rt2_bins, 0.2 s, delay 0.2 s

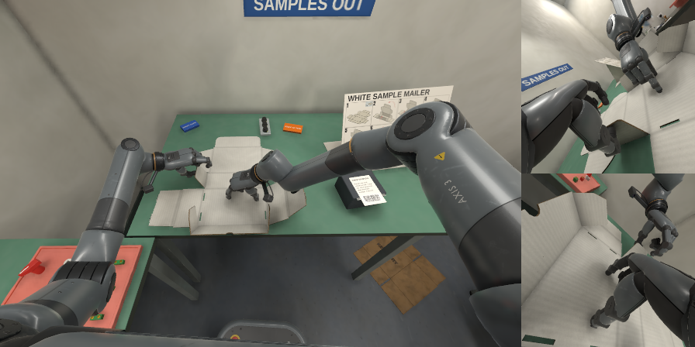R 551 90 19, 10 0 -99, 13 99 2, 56, tips 17 -3 124, 28 95 125, 6 44 75, -13 40 67. L 625 241 71, 33 -44 -84, -27 80 -53, 28, tips 17 -16 108, 27 -77 109, 6 -44 75, -13 -41 67. Base. Head 3 50. Camera 137 4 649, 64 3 -77, 5 -100 0

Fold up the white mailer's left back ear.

0 128 128 128 128 128 128 102 128 128 128 128 128 128 128 128 128 128 128 128 131 107 123 121 125 128 181 128 128 128 128 128 128 128 128 128 128 128 128 128 128 128 128 128
